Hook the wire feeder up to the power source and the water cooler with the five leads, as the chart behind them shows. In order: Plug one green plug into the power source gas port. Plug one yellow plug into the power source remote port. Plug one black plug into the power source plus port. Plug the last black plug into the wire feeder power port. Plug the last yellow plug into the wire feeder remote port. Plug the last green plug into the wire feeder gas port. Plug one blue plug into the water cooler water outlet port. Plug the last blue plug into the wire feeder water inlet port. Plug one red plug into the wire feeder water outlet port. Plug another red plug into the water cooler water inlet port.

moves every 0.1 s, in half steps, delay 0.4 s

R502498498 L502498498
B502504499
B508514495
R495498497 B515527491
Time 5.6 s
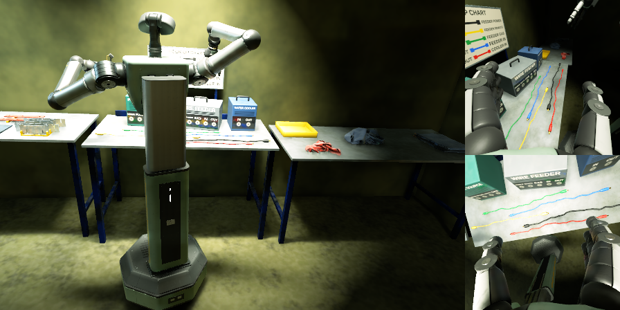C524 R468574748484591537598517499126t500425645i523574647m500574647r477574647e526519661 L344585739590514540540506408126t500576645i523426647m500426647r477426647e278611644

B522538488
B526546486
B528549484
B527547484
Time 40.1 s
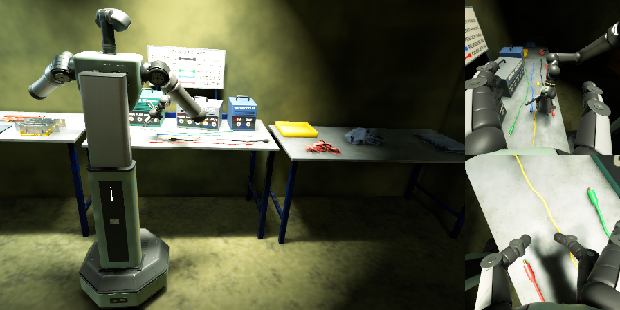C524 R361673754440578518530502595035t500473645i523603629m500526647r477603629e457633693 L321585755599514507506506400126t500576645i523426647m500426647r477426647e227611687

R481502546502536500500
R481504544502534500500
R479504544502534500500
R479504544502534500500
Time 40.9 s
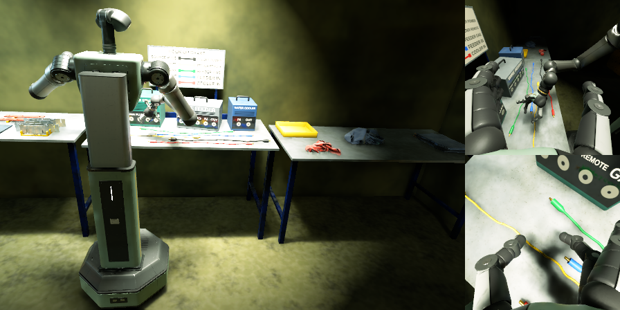C524 R352675776456578545573501568053t500464645i523603629m500535647r477603629e440641697 L321585755599514507506506400126t500576645i523426647m500426647r477426647e227611687

R499506508502508500500
hold
hold
hold
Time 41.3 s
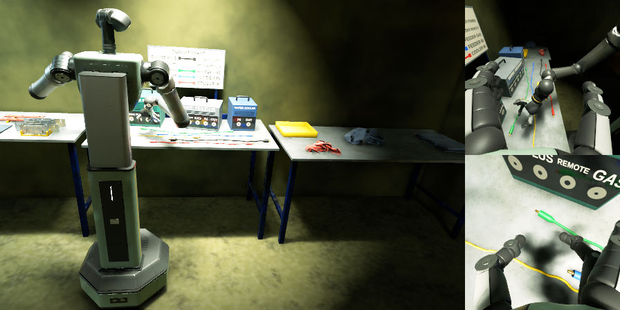C524 R348679785469578554587500550053t500464645i523603629m500535647r477603629e432645697 L321585755599514507506506400126t500576645i523426647m500426647r477426647e227611687

hold
R487518520500498500500t500501500m500498499
R475538545498496498500t500505500i500498502m500492499r500498502
R468544554497494496500t500501500i500499500m500498500r500499500
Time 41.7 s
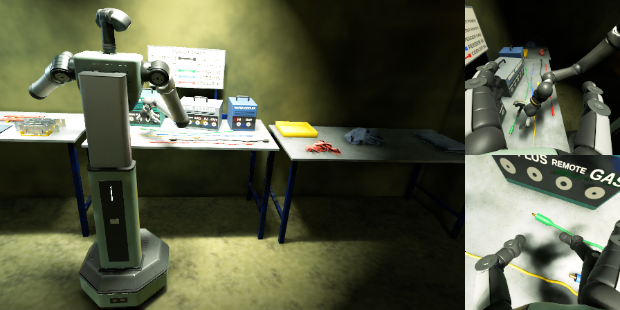C524 R348680786470578555588500548053t500464645i523603629m500535647r477603629e432644697 L321585755599514507506506400126t500576645i523426647m500426647r477426647e227611687

R470542550498494498500m500501500r500500499
R479544534498496498500i500501499r500501499
R492542513i500504496m500502500e487492518
R500530502i500504496
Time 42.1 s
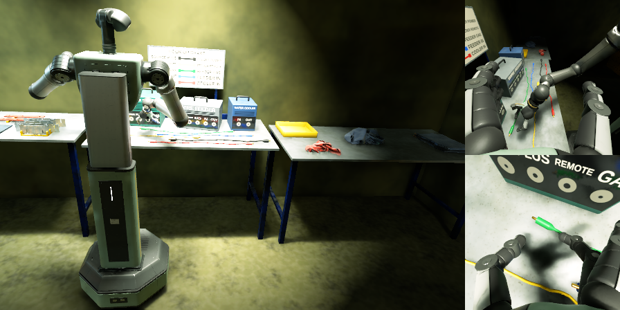C524 R345685792470579554587500550048t500466645i523602630m500531646r477602630e427643703 L321585755599514507507506400126t500576645i523426647m500426647r477426647e227611687

R504520497i500504496
R501510482
R498502466i500504496
R497500456
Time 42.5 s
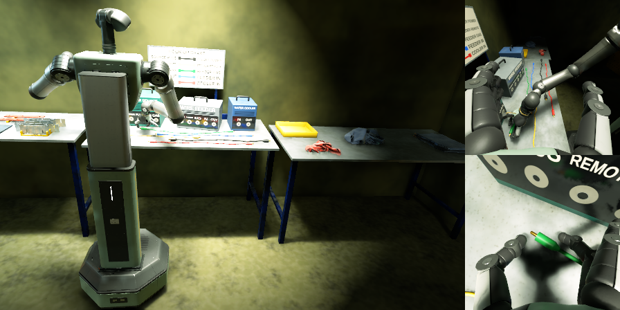C524 R340695799469580551585499552050t500465645i523600631m500533646r477603629e423641707 L320585755599514507506506400126t500576645i523426647m500426647r477426647e227611687

R497500456
R499500458
R499500460e516504485
R500500474
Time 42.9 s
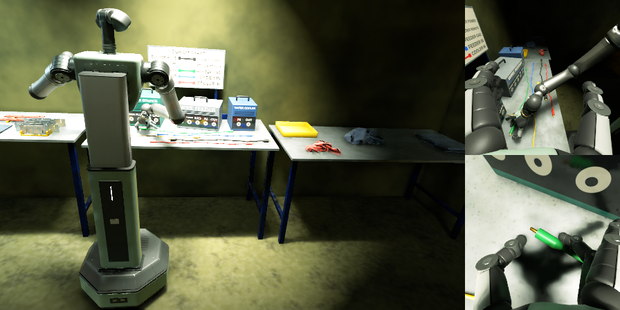C524 R340697794469580552585500552050t500465645i523600632m500533646r477603629e425643703 L321585755599514507506506400126t500576645i523426647m500426647r477426647e227611687

Rt500500501
hold
hold
R504478499500496500500t500503500i500503497m500497500
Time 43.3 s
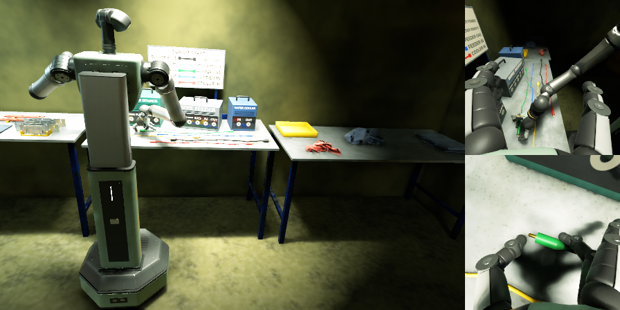C524 R339697787469580552585500552050t500465645i523600632m500533646r477603629e427644700 L321585755599514507506506400126t500576645i523426647m500426647r477426647e227611687

R506458499502492500500t500505500m500495500
R512458500502482502500t500506499
R516474499503472504500t500505500m500495500
R520484501505466503500t500503499i500503497e529482513
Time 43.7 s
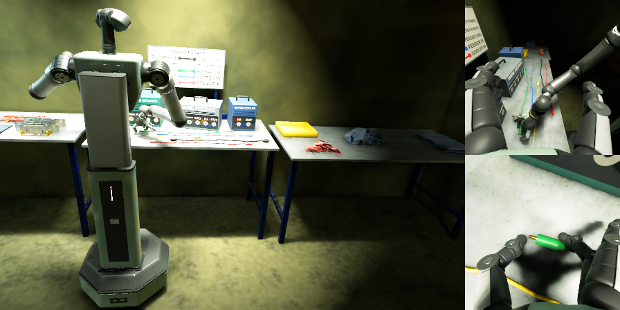C524 R340696785469580551585500552050t500466645i523600632m500533646r477603629e428644700 L321585755599514507506506400126t500576645i523426647m500426647r477426647e227611687

R520486501505464503500t500510498i500501499m500486497r500496504e532478519
R522486500505464503500t500501500i500504497m500498500r500500501
R520486501503466504500t500505499i500503497m500493498r500499501
R520486501503466504500t500497501i500504496m500505502r500501499
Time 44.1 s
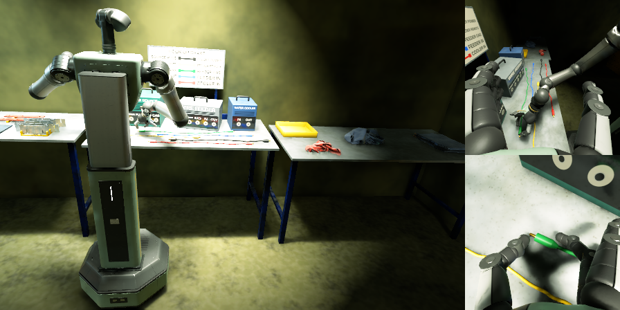C524 R342689786458578547574499568038t500471645i523599632m500527646r477603629e432643700 L321585755599514507506506400126t500576645i523426647m500426647r477426647e227611687

R520486501505464503500m500504501
R520486499505464503500r500502498
R520486501503466504500i500501499
R520486501503466504500r500503497
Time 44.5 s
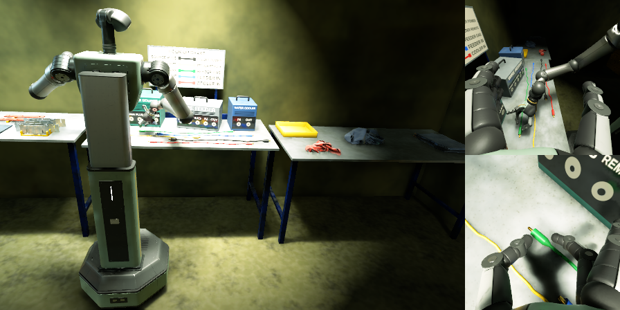C524 R346686786446576536553498584028t500475644i523601631m500521645r477601631e438638704 L321585755599514507506506400126t500576645i523426647m500426647r477426647e227611687

R520486501505466503500
R518486499505466503500
R516486499503468504500
R512490500502480502500
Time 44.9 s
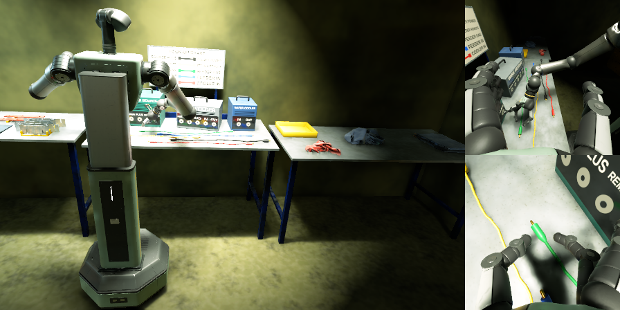C524 R350684786437574525533496594034t500473645i523602629m500525646r477600631e441634707 L321585755599514507506506400126t500576645i523426647m500426647r477426647e227611687

hold
hold
hold
hold
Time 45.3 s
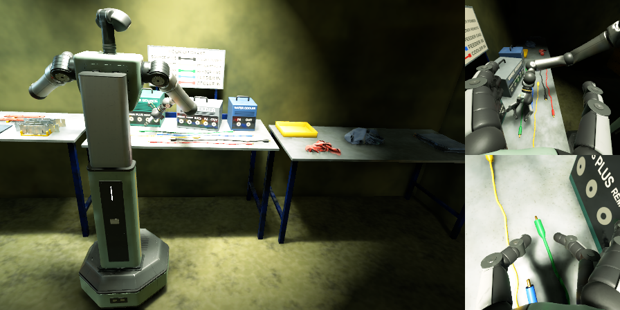C524 R354681786431571511508493599035t500473645i523602629m500525646r477600631e442628714 L321585755599514507506506400126t500576645i523426647m500426647r477426647e227611687

R486516500495486495500
R470534503490472489500
R463538506488468490500
R468538505490470489500
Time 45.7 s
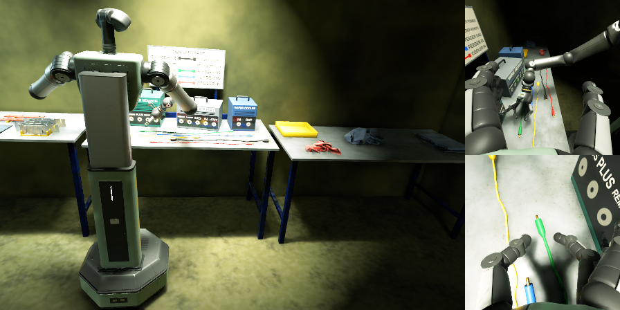C524 R354681786431572511508493599035t500473645i523602629m500525646r477600631e442628714 L321585755599514507506506400126t500576645i523426647m500426647r477426647e227611687

R482538501494480491500
R495540497
R501534494500498498500
R501522496
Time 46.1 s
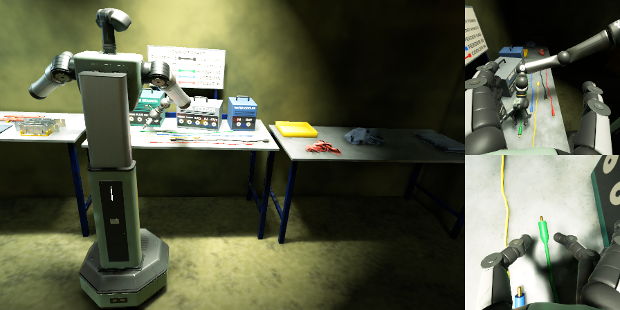C524 R347690787436576490486501599035t500473645i523602629m500525646r477600631e425620729 L321585755599514507507506400126t500576645i523426647m500426647r477426647e227611687

R502510498
Rr500502498
Rr500502498
Rm500501501
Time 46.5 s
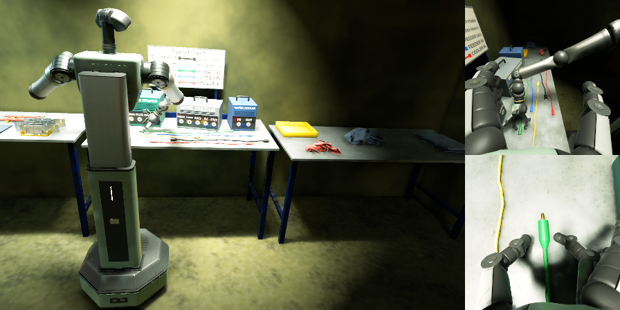C524 R346697787438578487482502598035t500473645i523602629m500525646r477601631e418618732 L321584754599514507506506400126t500576645i523426647m500426647r477426647e227611687

R503504495t500502500m500500501
R503500495t500505500m500496500
R503496495
Rt500505500m500495500r500502498
R501498496t500505500m500496500
R501500496t500505500m500496500
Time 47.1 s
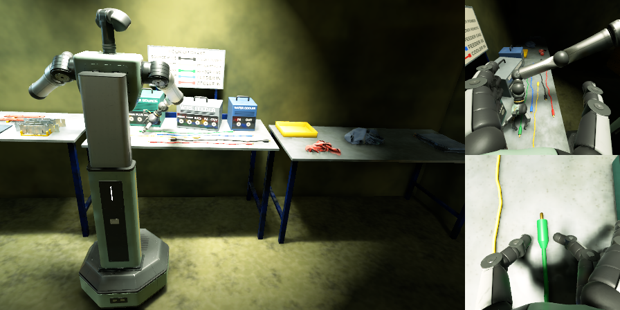C524 R346697787438578488482501598033t500473645i523602629m500524646r477601631e418618732 L321585755599514507506506400126t500576645i523426647m500426647r477426647e227611687

R501502496t500505500m500495500
R501502496t500505500
Rt500505500m500496500
Rt500505500m500495500
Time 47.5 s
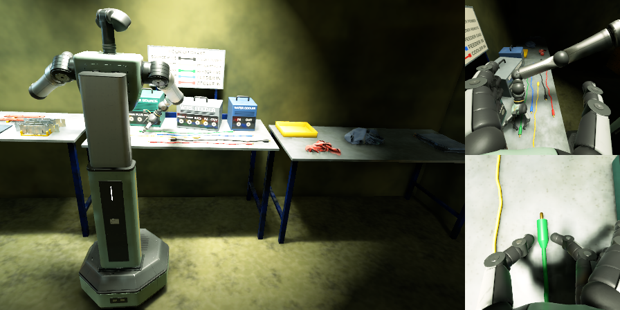C524 R346697787439578487482502598023t500479645i523602629m500519646r477601631e418618732 L321585755599514507506506400126t500576645i523426647m500426647r477426647e227611687

R501504496t500504498i500500501m500493497
Rt500514493i500497503m500478489r500499501
Rt500524487i500494505m500465479r500496503
Rt500526486i500494505m500463477r500493506
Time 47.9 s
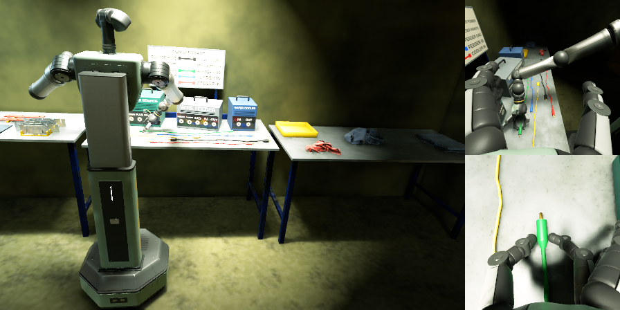C524 R346697787438578487482502598016t500483645i523602629m500516647r477601631e418618732 L321585755599514507506506400126t500576645i523426647m500426647r477426647e227611687

R503500495i500494505
R503494493i500494505r500494505
R501486494i500493505m500463477r500492506
R501472494i500493505r500491507
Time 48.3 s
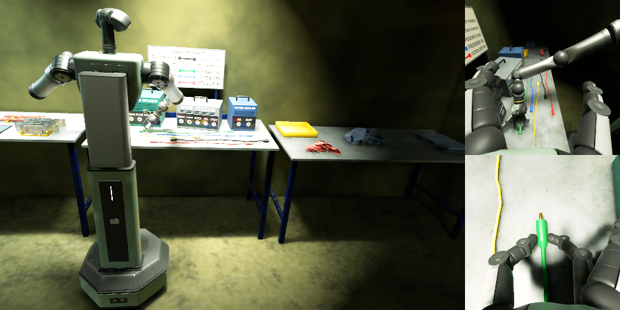C524 R346697787438578488482501598011t500485644i523599632m500514645r477601631e418618732 L321585755599514507506506400126t500576645i523426647m500426647r477426647e227611687

R501460496i500493504
R500452498t500520491i500493504m500470484r500497502
R500450498t500514495i500493504m500478490r500497502e514482510
R502466498t500510496i500493504m500483493r500498501e510482509
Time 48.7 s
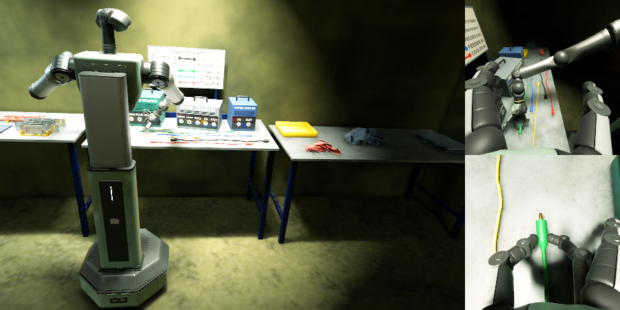C524 R346696787439578488482502598011t500485644i523593637m500514645r477596635e419618731 L321585755599514507506506400126t500576645i523426647m500426647r477426647e227611687

Rt500511496e499490506
Ri500498501r500501500
Rm500482492r500499501
hold
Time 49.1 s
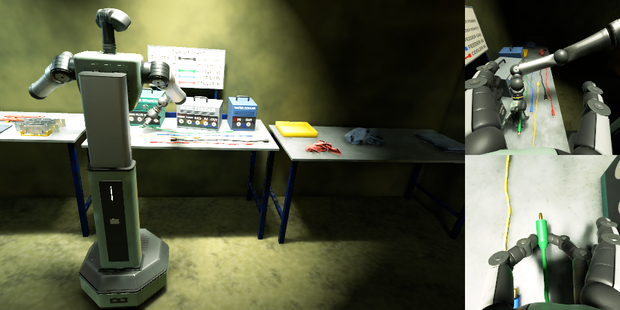C524 R346686787439578487482502598011t500485644i523584643m500514646r477588641e424616732 L321585755599514507506506400126t500576645i523426647m500426647r477426647e227611687

Rr500500499
R499496496
hold
hold
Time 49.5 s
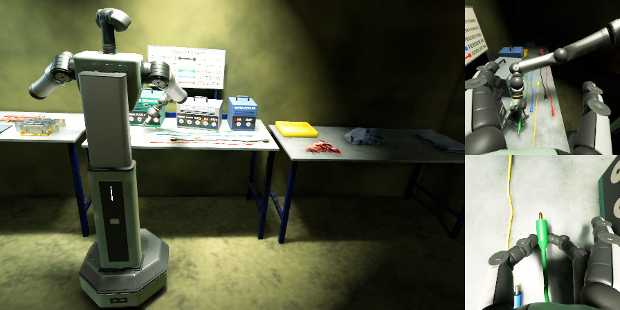C524 R346686787439578487482502598012t500484644i523580645m500514646r477587641e424616732 L321585755599514507506506400126t500576645i523426647m500426647r477426647e227611687

R501498496
hold
hold
R506492497500514500500
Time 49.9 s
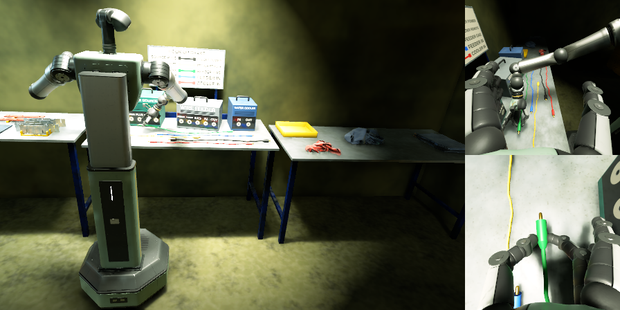C524 R346686786439578487482502598012t500484644i523580644m500514646r477584643e424616732 L321585755599514507506506400126t500576645i523426647m500426647r477426647e227611687

R512484498502530498500
R516482499502536498500
R514480500502536500500
R514484500502536500500
R514486500502536498500
